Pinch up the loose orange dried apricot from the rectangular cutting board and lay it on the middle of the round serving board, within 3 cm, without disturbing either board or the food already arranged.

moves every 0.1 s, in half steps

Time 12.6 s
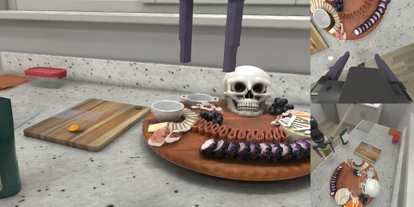C519 R521528369500600500563500423080e466471321

R500500500500500500492
R492502506500498500500
R481506514500494500490
R466512528502490499500
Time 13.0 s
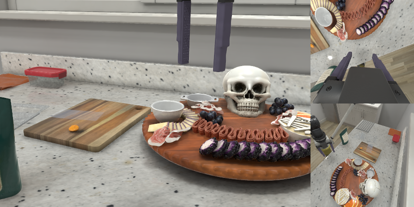C519 R518529372500600500566500425064e466471321

R452516539502484499493
R439520549503480500500
R428526557503478500492
R421530562502476499500
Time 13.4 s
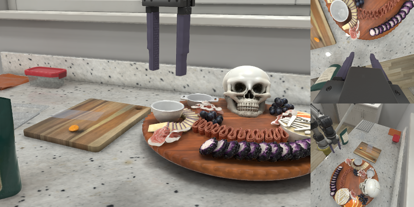C519 R504534383501600501576500435049e461471323

R420530563502474499492
R420530563503474500500
R421534562503474500500
R423536564504476499500
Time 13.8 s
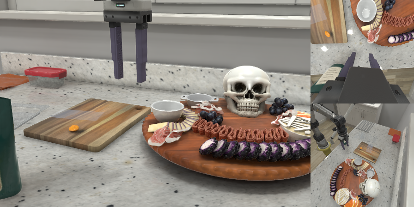C519 R486541397501600503588500452041e457472328

R424536562504476499500
R423538561503474500500
R424542562503474500500
R426544561503474500500
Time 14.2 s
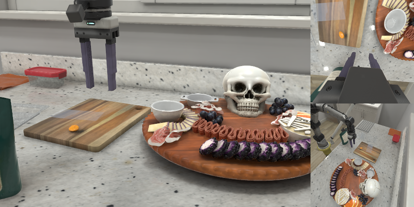C519 R470550411501600505595500469041e453474336

R427548560503474500500
R432552556504476499500
R438554554504476499500
R446552548503478500500
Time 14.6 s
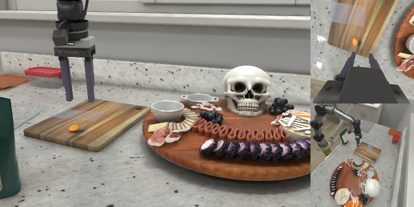C519 R455562423501600507599500488041e449480347

R455550539503482500500
R469542529503486500500
R480532520501490502500
R488518511501494502500
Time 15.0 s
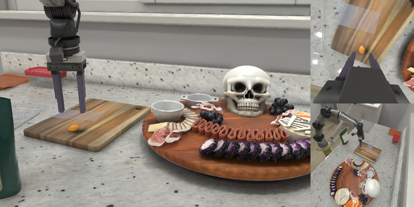C519 R449570429500600508600500497041e446484354

hold
hold
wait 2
R501516502
R502532503500498500500
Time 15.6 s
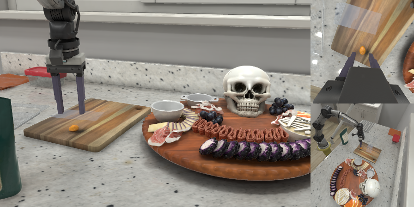C519 R449571429500600509600501498041e446485355

R502542503500496500500
R501540504500496500500
R500534503
R500524500
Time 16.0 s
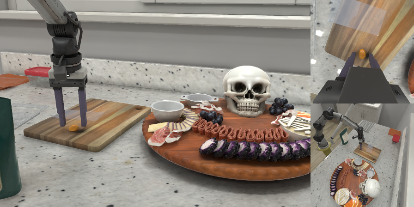C519 R449580430499600508600501500041e446488358

R500514500
R501506502
hold
R500500500
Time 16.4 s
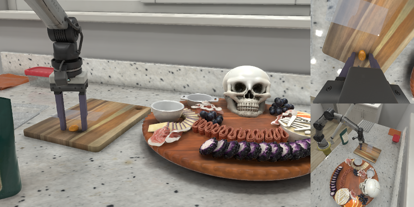C519 R449582430499600508600501500041e446488358

R500500500500500500481
hold
hold
hold
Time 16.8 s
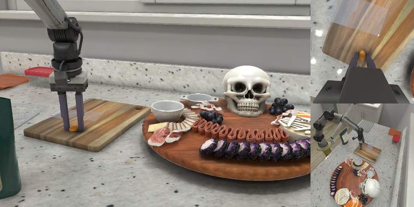C519 R449582430499600508600501500024e447488359

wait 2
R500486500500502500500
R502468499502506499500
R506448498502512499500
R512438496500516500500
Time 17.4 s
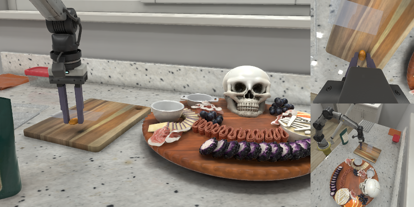C519 R450575430500600509600500496024e446486356

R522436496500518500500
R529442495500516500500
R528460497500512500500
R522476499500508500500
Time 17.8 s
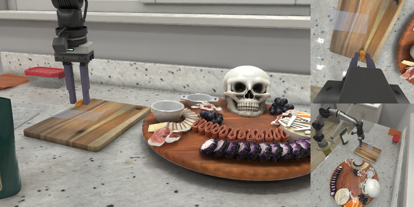C519 R455563429501600509599500484022e448483352

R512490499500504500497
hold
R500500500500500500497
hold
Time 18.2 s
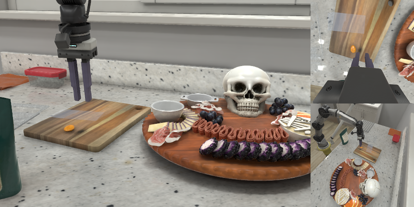C519 R457562429501600509598500482016e449483352

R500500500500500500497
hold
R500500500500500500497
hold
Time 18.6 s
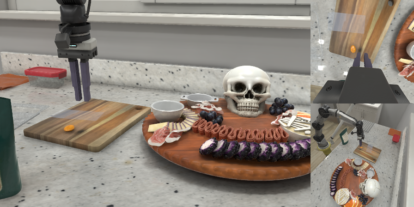C519 R457562429501600509598500482010e449483352

R500500500500500500497
hold
R500500500500500500537
R490506500
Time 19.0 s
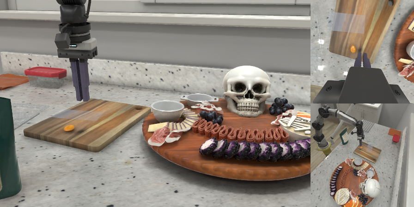C519 R457562429501600509598500482009e449483352

R477512500
R464526499500502500500
R458540501
R464550502498502501500
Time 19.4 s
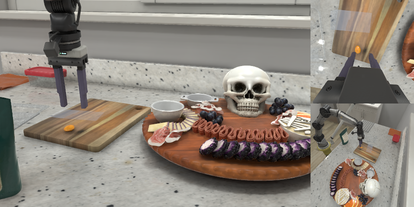C519 R450567429502600509598500481042e446484353

R477556502498504501500
R488552504
R495542504500500500500
R497532502
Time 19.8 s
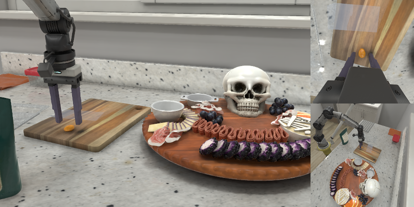C519 R446578429501600508598500480042e445487357

R498524501
R501512502
R501506502
hold
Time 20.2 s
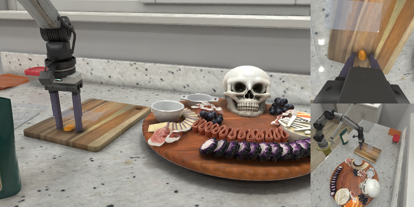C519 R446582430501600508598500480042e445488358

hold
R500500500500500500481
hold
hold
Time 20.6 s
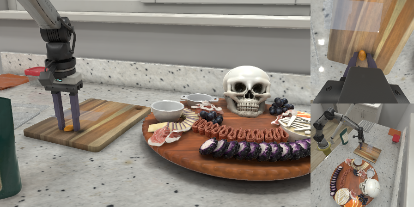C519 R446582430501600508598500480026e445488358

hold
R500500500500500500497
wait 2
R502484499500504500500
R502468499500506500500
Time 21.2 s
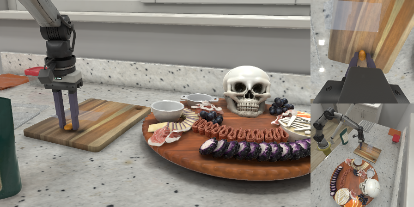C519 R446579430501600508598501478024e445488358

R506448498502510499500
R512438496502514499500
R522436496500514500500
R528444497500512500500
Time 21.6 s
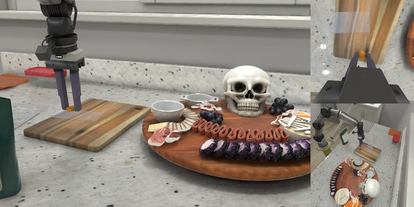C519 R450567429503600509595500469024e445484354

R528460497500510500500
R522474499500508500500
R512488499
hold
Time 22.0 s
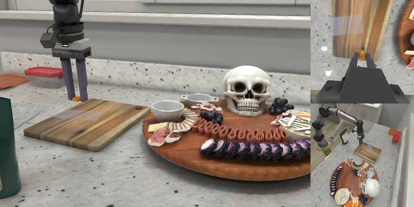C519 R454562428503600509594500465024e447483352

hold
R514498499500504500500
R534494499500510500500
R554488499500516500500
R570486497502520499500
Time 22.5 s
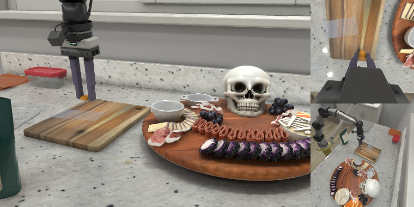C519 R461560428503600509591500458024e450483352

R589484495502524499500
R602484496502528499500
R608486496503530500500
R608488496503528500500
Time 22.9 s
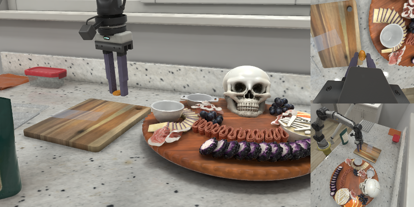C519 R482557427505599509581501441024e459484352

R609490495502528499500
R609492495502530496500
R609494495502530499500
R608496496502530499500
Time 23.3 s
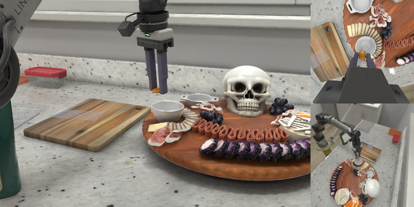C519 R506555426508599509566502425024e469488355

R608496496502530499500
R608498496502530499500
R609502495503530498500
R608508496503528498500
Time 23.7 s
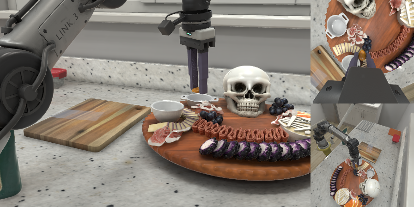C519 R530555425510599509547503412024e483498359

R598524496502526499500
R583542497502522499500
R558554501500512500500
R534560502498506501500
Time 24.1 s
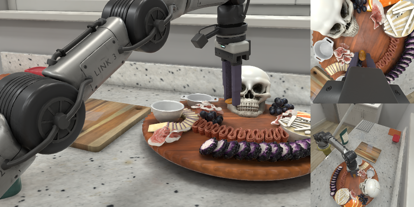C519 R547563424512599508533504406024e495513364

R517558502498502501500
R507548500497500500500
R501534502497500500500
R500522503498500501500
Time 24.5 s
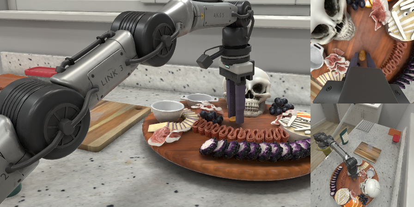C519 R550573425511599506531502405024e497517365

R500514500
R502506499
hold
hold
hold
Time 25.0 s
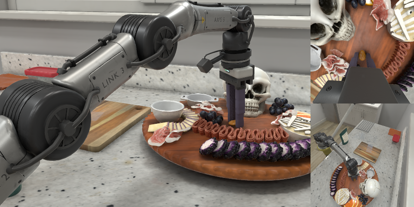C519 R550575425510599506532502405024e497518365

R500500500500500500510
hold
hold
hold
R498494501
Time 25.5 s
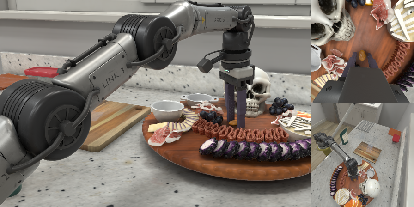C519 R550575425510599505531502405034e497518365

R498480501
R496464498502500499500
R495450494
R490438490502500499500
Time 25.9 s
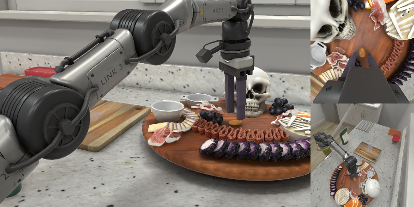C519 R549568424511599506532502405034e496516364

R485430484
R479432478500500500540
R476446475498500501540
R479460476497500502539
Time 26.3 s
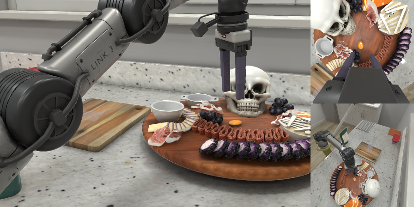C519 R545554420511599507532503405056e493507361

R482474479
R488488487
R495496494
hold
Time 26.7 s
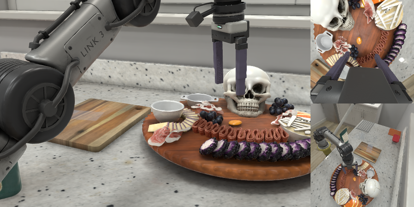C519 R542550417510599505532502405080e490502358

hold
hold
hold
hold
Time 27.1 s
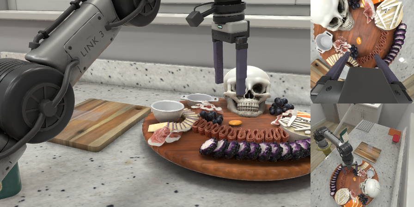C519 R542550417510599505532502405080e490502358

hold
hold
hold
hold
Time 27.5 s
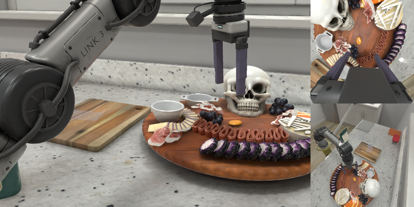C519 R542550417510599505532502405080e490502358

done
